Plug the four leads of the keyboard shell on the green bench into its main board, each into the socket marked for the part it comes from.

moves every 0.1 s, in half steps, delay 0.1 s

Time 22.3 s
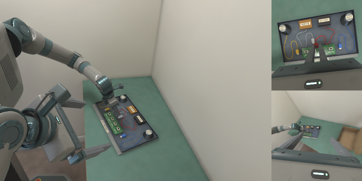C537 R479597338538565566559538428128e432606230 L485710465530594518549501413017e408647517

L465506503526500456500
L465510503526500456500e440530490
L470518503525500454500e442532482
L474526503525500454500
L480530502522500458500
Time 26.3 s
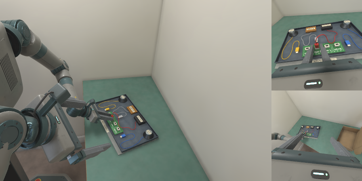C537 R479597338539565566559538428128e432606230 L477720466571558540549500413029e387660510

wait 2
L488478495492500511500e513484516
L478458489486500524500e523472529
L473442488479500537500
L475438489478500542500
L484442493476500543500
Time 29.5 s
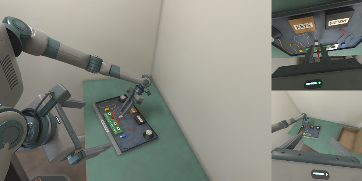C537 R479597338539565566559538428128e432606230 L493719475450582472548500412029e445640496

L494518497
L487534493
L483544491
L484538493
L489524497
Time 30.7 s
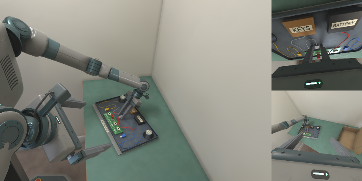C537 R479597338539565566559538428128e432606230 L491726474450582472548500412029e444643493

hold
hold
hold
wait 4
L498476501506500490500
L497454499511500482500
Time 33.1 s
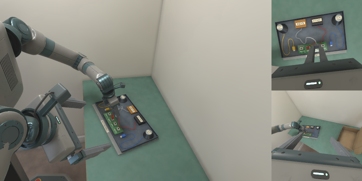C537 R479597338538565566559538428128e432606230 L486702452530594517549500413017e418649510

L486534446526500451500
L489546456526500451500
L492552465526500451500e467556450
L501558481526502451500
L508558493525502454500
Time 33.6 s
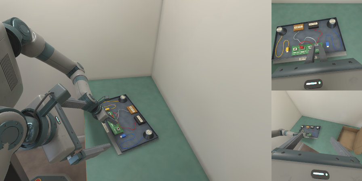C537 R479597337538565566559538428128e432606230 L485709444554579531549500413017e414659502

L517546506522502458500
L526532513518502467500
L521516513512502477500
L515506510
hold
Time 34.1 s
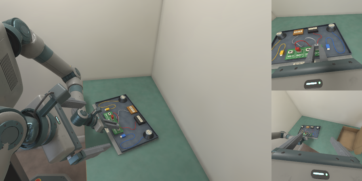C537 R479597337539565566559538428128e432606230 L488717445571559539548500412017e409665496

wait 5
L499500503
hold
hold
hold
L498498501
hold
hold
L498500501
L498502501500498500500
L498506501
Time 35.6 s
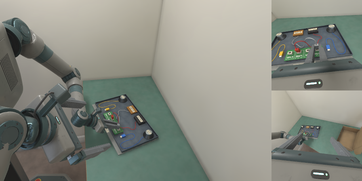C537 R479597337539565566559538428128e432606230 L489717445571558539548500412017e409665497

L498508501
L498510501
L498510501
L498512501e506500499
L498514501
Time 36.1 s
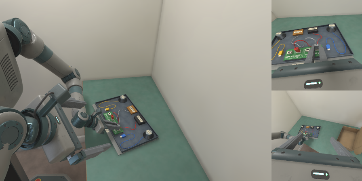C537 R479597337539565566559538428128e432606230 L489719445571558540549500413017e409665496

L498516501
L499520503
L499520503
hold
hold
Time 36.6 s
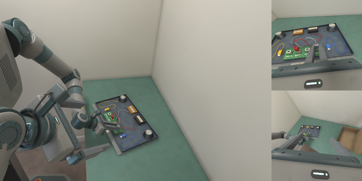C537 R479597337539565566559538428128e432606230 L489720445572557540549500413017e409666495

hold
L499504503
L499498503
L499496503
hold
hold
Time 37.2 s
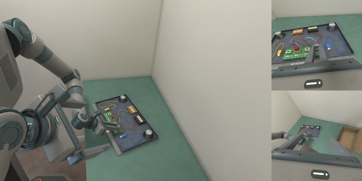C537 R479597337538565566559538428128e432606230 L489720445571558540549500413017e409665495

hold
L498496501499500498512
hold
hold
hold
hold
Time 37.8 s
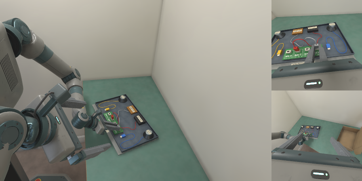C537 R479597337539565566559538428128e432606230 L489720445571558540549500413017e409665496

hold
hold
hold
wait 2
L488480495493500513500
L477462488486500528500
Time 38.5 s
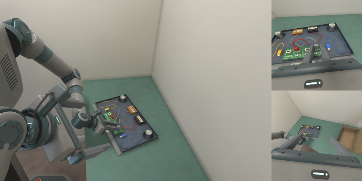C537 R479597337538565566559538428128e432606230 L489720445571559539549500413029e409665496

L472444483479500539500e530470525
L473440481475500546500
L482442485473500547500
L492444486473502547500
L503450489473502550500
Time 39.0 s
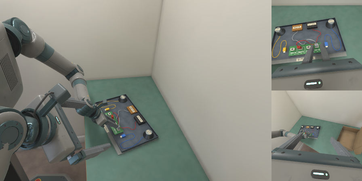C537 R479597337539565566559538428128e432606230 L485710442551581529549500413029e415660500

L513456490473502550500
L522464490473500550500
L528472489472500548500
L535478485472500548500
L540486485473500547500
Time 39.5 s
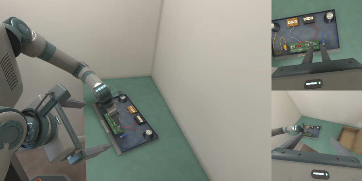C537 R479597337539565566559538428128e432606230 L489704440525596514549500413029e423655500

L540494485473500547500e571466476
L540502485472500548500e574456481
L536510487472500548500e571458479
L533516489472500548500
L526526490473500545500
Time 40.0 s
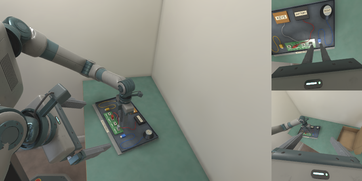C537 R479597337539565566559538428128e432606230 L497704437490599495548501412029e439647495

L520536491473500545500
L514548492473500545500
L508556493474500544500
L502560495476500543500
L495558496479500539500
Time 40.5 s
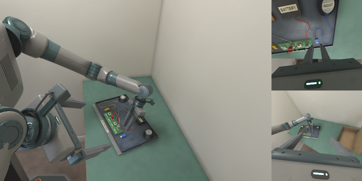C537 R479597337539565566559538428128e432606230 L500713435460589478548500412029e448646483

L494542497485498527500
hold
hold
L497502502500500500500
hold
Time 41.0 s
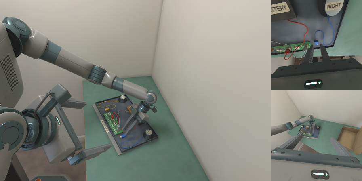C537 R479597337539565566559538428128e432606230 L500719435450582472549500413029e453645476

hold
hold
L492516498
L486532496
L483542494
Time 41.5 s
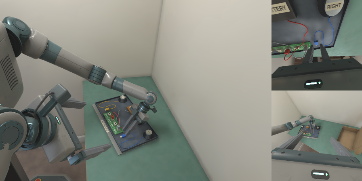C537 R479597337538565566559538428128e432606230 L500720435450582473548500412029e453645475

L485536494
L491524496
hold
hold
L497500502
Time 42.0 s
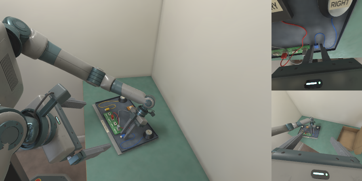C537 R479597337539565566559538428128e432606230 L498726434450582473548500412029e452648473

hold
hold
hold
L497498502498500501471
hold
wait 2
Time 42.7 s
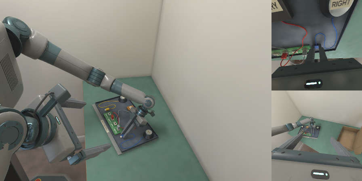C537 R479597337539565566559538428128e432606230 L498726434450582472548500412017e452648473

L498498501
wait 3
L507476508504500491500
L515454515509500483500
L522424527516498471500
L519408533521498463500
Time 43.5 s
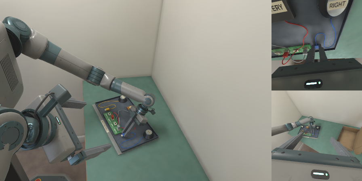C537 R479597337538565566559538428128e432606230 L500721435456586476548500412017e450647478

L505404541522498458500
L486408545524500457500e448482600
L467424548525500454500
L453438551525500454500
L442454555525500454500
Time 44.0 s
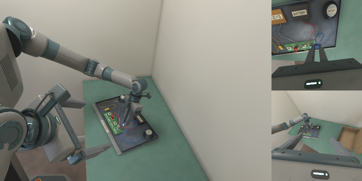C537 R479597337538565566559538428128e432606230 L499706443481598489549500413017e442645494

L435466559525500454500
L431478561525500454500
L430486564525500454500
L429492565526500456500
L429498565527500453500
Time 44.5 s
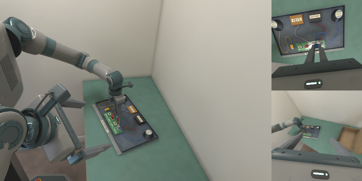C537 R479597338538565566559538428128e432606230 L487701454512599506549499413017e424644511

L429502565527500453500
L430508564527500453500
L432516563527500453500
L436528558527500453500
L442540553527500453500
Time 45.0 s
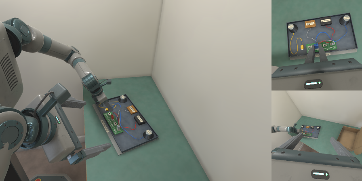C537 R479597338538565566559538428128e432606230 L474703467541589523549500413017e404642523

L453552547526500451500e409516505
L472562536526500451500e425532489
L491566528525500454500
L509554520522502462500
L521536518517502472500
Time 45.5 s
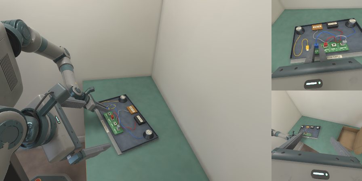C537 R479597338539565566559538428128e432606230 L468715475566565537549499413017e386648523

L520518512511502482500
hold
hold
hold
hold
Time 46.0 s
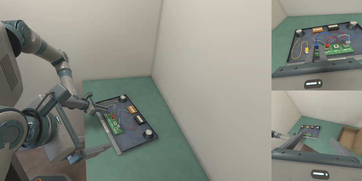C537 R479597338539565566559538428128e432606230 L471717477571558539548500412017e385650521

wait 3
L498500501
L498504501
L498508501
L498510501
L498512501
L498510501
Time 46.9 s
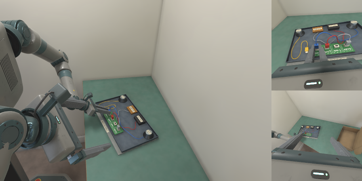C537 R479597338539565566559538428128e432606230 L471718477571558539548500413017e384651520

L497512499
L497514499
L497516499
L497520499
L497520499499500503500
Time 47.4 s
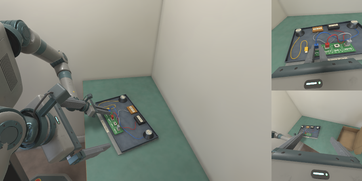C537 R479597337539565566559538428128e432606230 L471720477572557540549500413017e384652519

hold
hold
hold
L496504500
L496498500
L496496500
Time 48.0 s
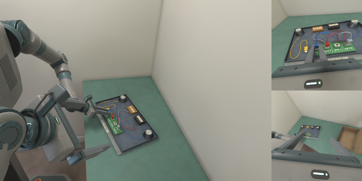C537 R479597337539565566559538428128e432606230 L471720477572557540549500413017e384652519

hold
hold
hold
L497496499500500500512
hold
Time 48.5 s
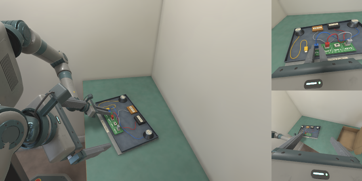C537 R479597338539565566559538428128e432606230 L471720477571558540549500413029e384652519

hold
hold
hold
hold
L486480496492500514500e514478517
L475460491483500528500e520458532
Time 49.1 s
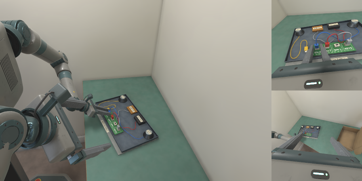C537 R479597338538565566559538428128e432606230 L471720477571558540549500413029e384652519

L468444488477500540500e530440545
L469442490475500546500e534434548
L475442496473500547500
L481446504474500549500
L490450510473502550500
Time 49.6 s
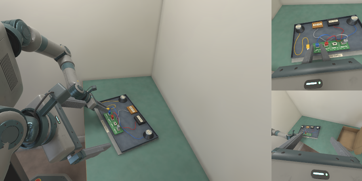C537 R479597338539565566559538428128e432606230 L467711475553579530549500413029e390639528

L496456518473502550500
L503464526472500548500
L505470534472500548500
L507478537472500548500
L510486543472500548500
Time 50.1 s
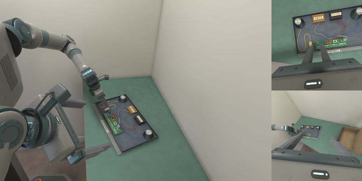C537 R479597338539565566559538428128e432606230 L466704479528595516549501413029e396628534

L510494543472500548500
L510502543472500548500
L510510538472500548500
L507518533473500547500
L506528527473500547500
